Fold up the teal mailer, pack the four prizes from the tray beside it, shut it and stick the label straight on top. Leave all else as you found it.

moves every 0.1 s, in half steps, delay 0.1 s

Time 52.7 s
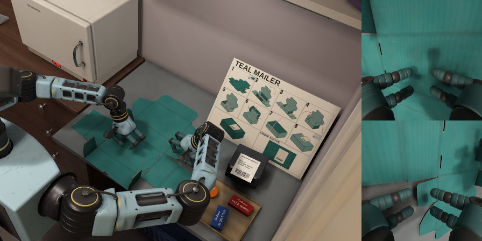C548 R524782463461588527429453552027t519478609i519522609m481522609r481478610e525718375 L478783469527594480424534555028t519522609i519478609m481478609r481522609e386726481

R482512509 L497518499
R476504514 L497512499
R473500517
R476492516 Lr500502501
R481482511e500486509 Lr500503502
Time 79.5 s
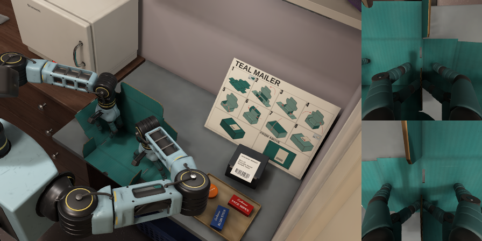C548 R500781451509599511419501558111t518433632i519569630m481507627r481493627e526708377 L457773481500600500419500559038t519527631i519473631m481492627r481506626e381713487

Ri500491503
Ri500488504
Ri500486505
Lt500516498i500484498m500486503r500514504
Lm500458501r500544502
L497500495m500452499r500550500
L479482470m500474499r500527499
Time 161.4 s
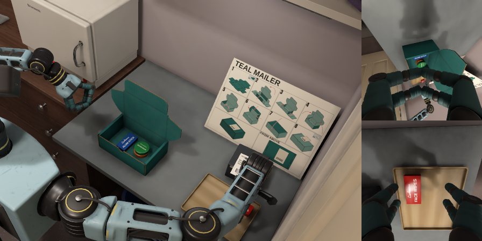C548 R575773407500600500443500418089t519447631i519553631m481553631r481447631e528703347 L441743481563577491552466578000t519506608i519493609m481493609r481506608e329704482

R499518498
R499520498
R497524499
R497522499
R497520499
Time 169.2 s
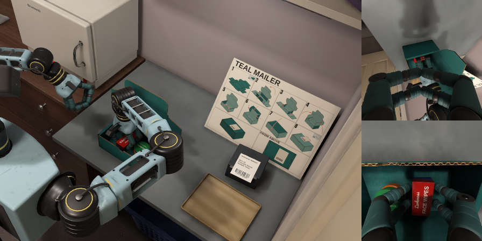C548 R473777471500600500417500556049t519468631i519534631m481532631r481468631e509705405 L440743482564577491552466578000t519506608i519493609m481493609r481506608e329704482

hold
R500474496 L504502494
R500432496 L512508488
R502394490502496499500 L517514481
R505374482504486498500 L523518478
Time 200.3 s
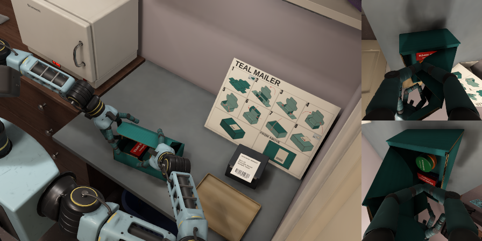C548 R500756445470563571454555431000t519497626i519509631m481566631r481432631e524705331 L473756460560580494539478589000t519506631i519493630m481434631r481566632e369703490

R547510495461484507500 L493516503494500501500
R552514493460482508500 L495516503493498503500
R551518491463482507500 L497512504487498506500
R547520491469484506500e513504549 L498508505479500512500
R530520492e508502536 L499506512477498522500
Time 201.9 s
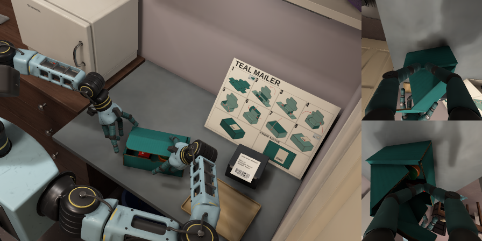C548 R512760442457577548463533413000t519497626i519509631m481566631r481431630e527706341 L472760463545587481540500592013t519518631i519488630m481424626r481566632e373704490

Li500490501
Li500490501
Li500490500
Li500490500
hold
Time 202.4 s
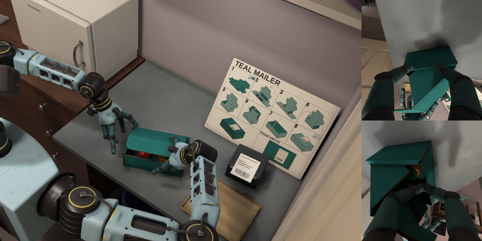C548 R512760442457577548463533413000t519497626i519509631m481566631r481431630e527706341 L472760463545587481540500592040t519531631i519474631m481416622r481566632e373704490

hold
L514498491500488500500
L527498483500474500500
L539500475500464500500
L540500472500462500500
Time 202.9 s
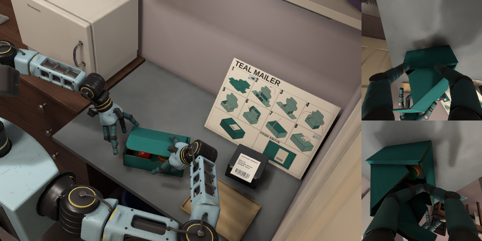C548 R512760442457577548463533413000t519497626i519509631m481566631r481431630e527706341 L474759462546588485532500595045t519531631i519469631m481416622r481566632e376703489

L530504479500472500500
L515508490
L505514497
L500516500
L499516498e500504500
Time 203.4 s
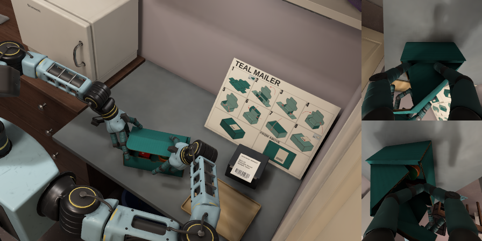C548 R512760442457577547463533413000t519497626i519509631m481566631r481431630e527706341 L479761459547588492518500598045t519531631i519469631m481416621r481566632e381703488

L497514499t499501500e500502500
Lr500501499e500502500
L500514500t499501501i500499501
Li500498501
Lt501501502i500497502
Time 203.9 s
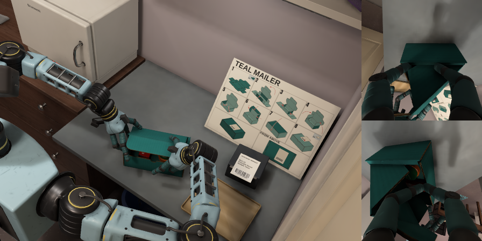C548 R512760442457577547462533413000t519497626i519509631m481566631r481431630e527706341 L479762459547588492517499598045t518531631i519469631m481416621r481567631e381703488

Lt502501502i500496502
hold
R496506500496502500500 L499514503
R492504502496504500500 L495510504497504499500
R479504503496508500500 L488510512497508499500
R465504506496512497500 L476508520497512499500
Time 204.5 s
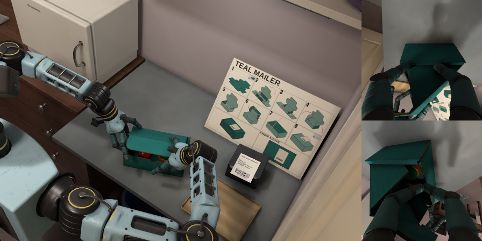C548 R511760442458577548460532414000t519497626i519509631m481566631r481431630e527706341 L478761459547588492519499598046t519530632i519467632m481416621r481567631e380703488

R445504511496516497500 L462508532499518498500t500503498i500502498
R430502516496520497500 L451508541499522498500t499505497i500502498
R418502519496524500500 L443506547499526498500t499505496
R414502519496526500500 L440504551500528500500t499502498i500505498
R412502520496528500500 L440504551500528500500t500499501i500507499
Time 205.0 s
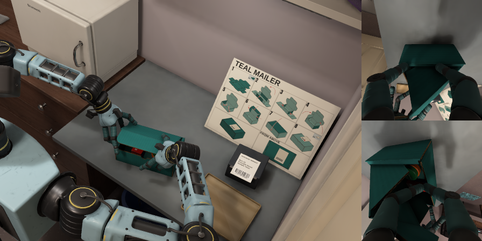C548 R500760445466577554448532421000t519497626i519509631m481566631r481431630e527706341 L469762467545588484533500594051t518534628i519467630m481416621r481567631e370704490

R412502520497528499500 L443502552500528500500t500497502i500508500r500499501
R418502519497524499500 L447502547499526498500i500507501r500498501
R425502520497522499500 L451504541499524498500t501497502i500505502
R439504516496518500500 L462504532500520500500t502496503i500501502r500499500
R453504514496512500500e505504542 L472504525500514500500i500496502
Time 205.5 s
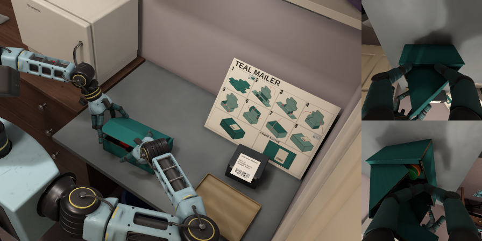C548 R485760449476577559434532432000t519497626i519509631m481566631r481432630e528708347 L459762476542587476549499587041t519531632i519474631m481416621r481566631e360706491

R469504508e502502532 L481506516500510500500i500491502
R481504507497502499500e503496521 Lt501499500i500487500r500501500
Re501500515 Lt500502498i500490499e503498501
Lt499505497i500493498
hold
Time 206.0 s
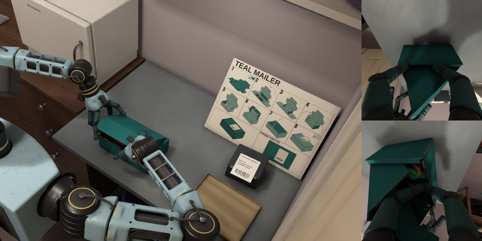C548 R482760450478577560432532434000t519497626i519509631m481566631r481432630e528708350 L457762478541588475553499585048t519530631i519465631m481416621r481566631e358705491

Lt499503500i500506500
L497500499t499502502i500510501
R496502500 L499494498t499501503i500509501
R498504501 L501490497t499499503i500509501
L504488489500498500500t499497501
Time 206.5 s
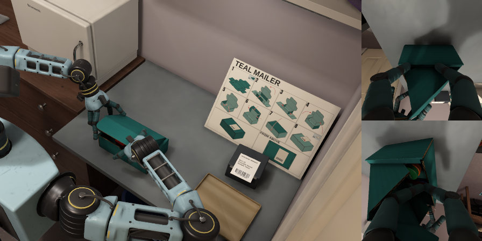C548 R482760450478577560432532434000t519497626i519509631m481566631r481432630e528708350 L457762478541588475553500585043t518533633i519473631m481416621r481566631e358705491

L505490482t500496499i500498500
L503500483t501497498i500495500
L503510488t501499497
L502516495t501500496i500496499
L501516497t501502497
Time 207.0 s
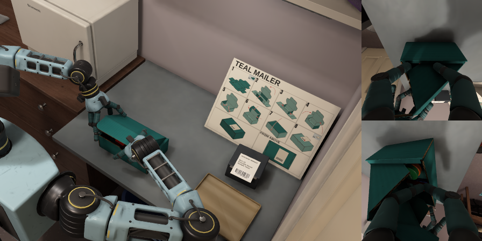C548 R482760450478577560432533434000t519497626i519509631m481566631r481432630e528708350 L458761476541588475552500585043t519530630i519471631m481416621r481567631e359705491

L501516497t500503499i500496500r500499500
Lt499504502i500495501r500498500
Lt498504504i500494502r500497501
Lt497499504i500495502r500495501
hold
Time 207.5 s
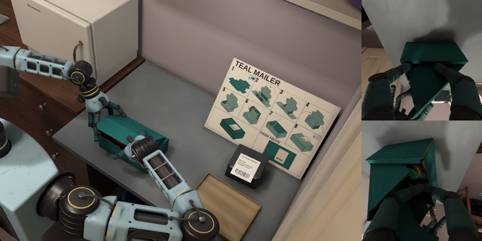C548 R482760450478577560432533434000t519497626i519509631m481566631r481432630e528708350 L458761476541588476552499585045t518531631i519470630m481416621r481566631e359705491

hold
Rr500490495
Rr500485492
R498502501496500500500r500486492
Rr500486491
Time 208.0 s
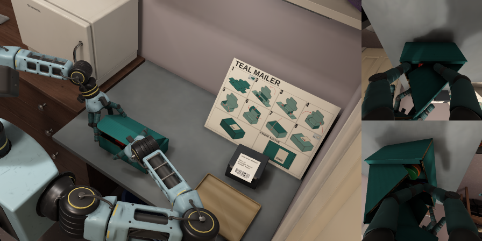C548 R482761450478577559432532434000t519497626i519509631m481566631r481420624e528708350 L458761476541588476552499586045t516530632i519470630m481416621r481565630e359705491

Rr500487490
Rr500489491
Rr500496496
Rr500504503
Rr500506505
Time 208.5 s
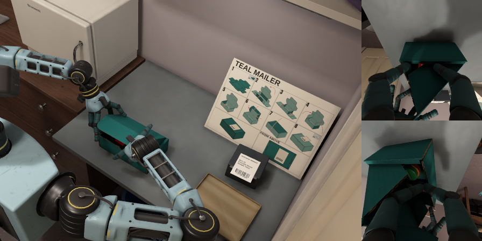C548 R482761450478578559432531433000t519497626i519509631m481566631r481409616e528708350 L458761476541588476552499586045t516530632i519469630m481416621r481565630e359705491

Rr500508506
hold
hold
R499500489
R501500479
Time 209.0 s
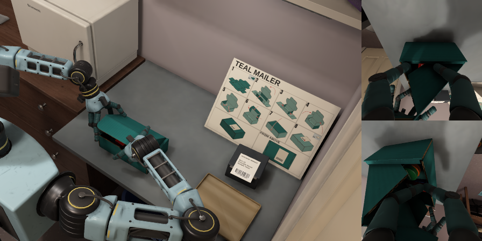C548 R482761450478578559432531433000t519497626i519509631m481566631r481416621e528708350 L458761476541588476552499586045t516530632i519469630m481416621r481565630e359705491

R512500470
R524498462r500501501
R545494454 L500514496498500501500
R558490450r500502502
R548490461r500504503
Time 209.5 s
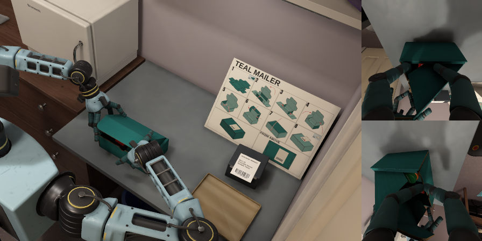C548 R488760443478578559432531433000t519497626i519509631m481566631r481415621e527706340 L458761476541588476552499586044t516530633i519470630m481416621r481565630e359705491

R529494477r500505504
Rr500503502
Rr500499499
Rr500497498
Rr500497498 Lt503501498i500499501r500499501
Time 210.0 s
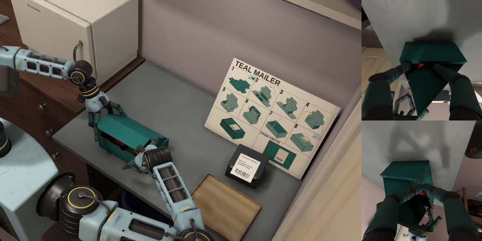C548 R491759440478578559432531433000t519497626i519509631m481566631r481418623e525705335 L458761476542588475552499586044t516530633i519469631m481416621r481566630e359705491

Lt505502496i500498501r500495503
Lt505503495i500497502
R502500499 Lt504503497
Lt501502500i500497502r500494503
R502502499 Lt498499503m500499500
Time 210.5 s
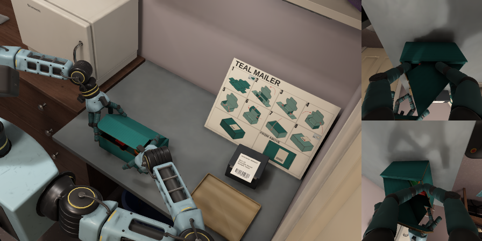C548 R492759440478578559432531433000t519497626i519509631m481566631r481416622e525705335 L458761476541588475552500586047t522534628i519470631m481416621r481567631e359705491

hold
hold
hold
L498516496500500500500t497498501i500498500m500497497r500499500
Lt496497502i500497500m500495496r500501499
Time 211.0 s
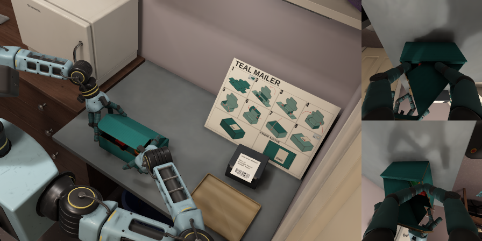C548 R492759440478578559432531433000t519497626i519509631m481566631r481416622e525705335 L458761476542588475552500586046t520532631i519470631m481414621r481567631e359705491

Lt495496502i500496500m500495496r500502498
Lt496496501i500495501m500500499
Lt499497500i500494502r500497501
Lt503500498i500496502m500504503r500492503
hold
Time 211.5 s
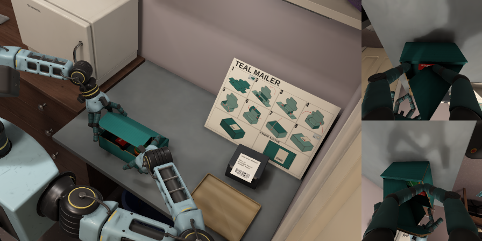C548 R492759440478578559432531433000t519497626i519509631m481566631r481416622e525705335 L458762476541588475552500586042t516528632i519470630m481413619r481570629e359705491

hold
Lt503505500i500498502m500502502
Rr500499499 Lt503507500
Rr500498497 Lt504509501i500499502
Rr500499499 L499514498t503510502i500498502
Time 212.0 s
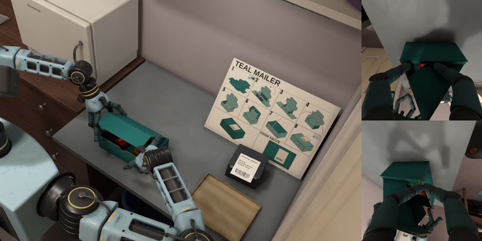C548 R492759440478578559432531433000t519497626i519509631m481566631r481415621e525705335 L458761476541588475552500586044t520531630i519470631m481415621r481570629e359705491

Rr500501500 Lt501509502i500497502m500501500
R500496500t500485504i500513501m500482502r500523511 Lt498506502i500495502
R513476494499500498500t499464505i500530501m500477501r500546511
R523452487500500496500m500478499r500547508
R524432484497498490500i500519499m500486498r500545502 Lt498495498i500498499
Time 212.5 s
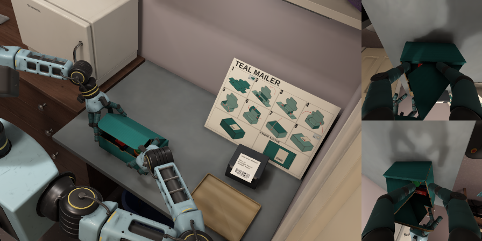C548 R494756439479578559432532434047t518468631i519531632m481546633r481441630e525704333 L458761476541588475552500586052t519538633i519470632m481416621r481567630e359705491

R515420486498498486500r500536497 Lt499492498i500497499
R504414494494498478500r500525496 Lt500494499m500501501
R490414503494500474500r500510498 Lt500499500i500497500m500502502
R474426515492500470500r500492503 Li500496502m500503503
R459440522494500469500r500486504 Li500499502
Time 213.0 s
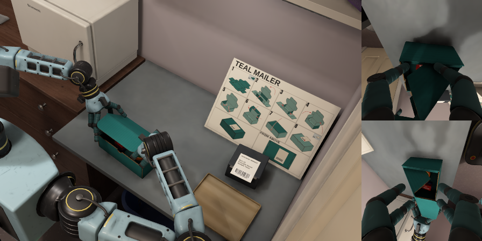C548 R495740438490582556437539432061t518461631i519539631m481539631r481474628e525701335 L458762476542587475552500585046t518531631i519469629m481416622r481567630e359705491

R444460531494500469500e521474605
R435474536494500469500r500493501e517472623
R426484540493500468500
R422488542493502468500
R422490542496502469500
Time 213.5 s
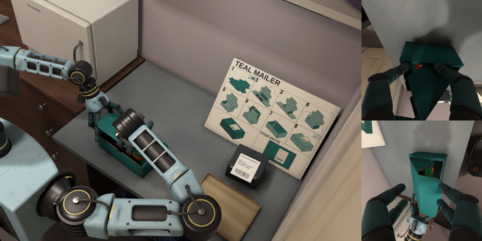C548 R482734445509585552447548430062t518461631i519539631m481539631r481462631e529695360 L458762476541587475552500585045t518531631i519469630m481418624r481567630e359705491

R423492543496500469500
R431496537496500473500
R442502532497500479500
R457510525498500487500
R469516519 Li500499502m500495496
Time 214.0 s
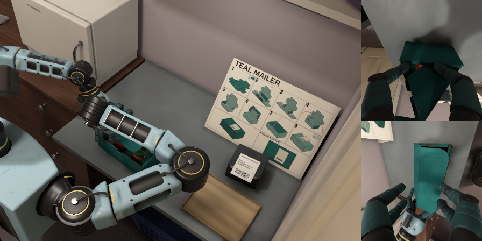C548 R470734453524584549455554429062t518461631i519539631m481539631r481462631e522691386 L458762476541587475552500585045t518531631i519469630m481418624r481567630e359705491

R482514513
Li500501502m500495496
Li500501502m500495495
Lm500495495
Li500501502m500497497
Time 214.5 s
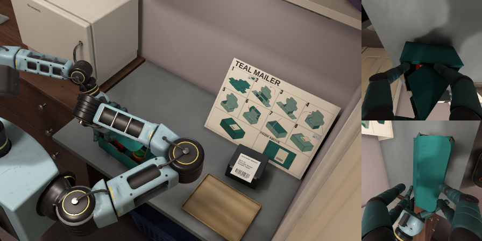C548 R467736454525583549456555429062t518461631i519539631m481539631r481462631e520691389 L458761476541588475552500585045t518531631i519470631m481411618r481567630e359705491

hold
R499506498500506500500
R495514498500518500500e486498522
R495518498500524500500e485494525
R497516504e489496519
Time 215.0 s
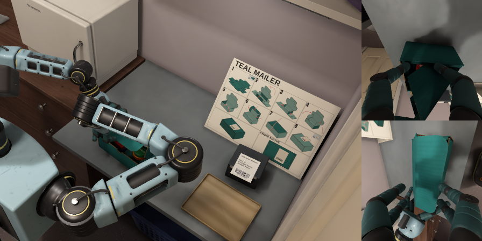C548 R467737454528583548451555432062t518461631i519539631m481539631r481462631e519691392 L458761476541588474552501585045t518531631i519470631m481410617r481567630e360705491

R502514504501510497500e494502512
R504518503505502496500
R504522503506500495500
R504526505
R506528508502500499500
